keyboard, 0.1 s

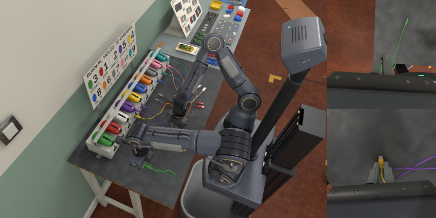R 81 1168 750, -14 97 -18, -77 0 64, 11. L -69 940 440, -1 100 0, 40 0 92, 3. Base. Camera 1187, 2 79 61, 100 -2 0

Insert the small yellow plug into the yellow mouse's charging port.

R> d11 r12 w3 e4 x11 L> x3
